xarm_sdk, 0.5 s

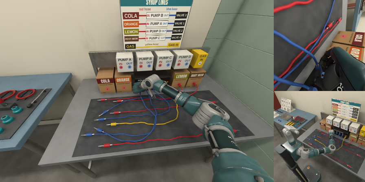R 728 -95 42, 66 -22 -72, 4 96 -26, 5, tips 18 32 108, 18 59 111, 7 45 63, -10 42 56, -22 42 51. Base. Head -6 41. Camera 137 -11 565, 75 -8 -66, -10 -99 0
arm.set_servo_cartesian([728.0, -95.4, 42.2, -160.0, 40.1, -169.0])
arm.set_gripper_position(46)
arm.move_thumb(17.8, 31.5, 108.4)
arm.move_index(18.2, 58.6, 110.6)
arm.move_middle(6.6, 44.9, 63.0)
arm.move_ring(-10.4, 42.4, 56.1)
arm.move_little(-22.1, 41.6, 50.9)
base.move(0.0, 0.0, 0.0)
head.move(-5.9, 41.0)

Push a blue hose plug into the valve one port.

arm.set_gripper_position(0)
arm.move_thumb(19.9, 53.1, 92.1)
arm.move_index(24.3, 32.9, 89.1)
arm.move_middle(6.6, 45.0, 62.9)
arm.move_ring(-10.6, 42.6, 55.8)
arm.move_little(-21.5, 41.7, 51.6)
base.move(-0.1, 0.0, 0.0)
head.move(-5.9, 41.1)
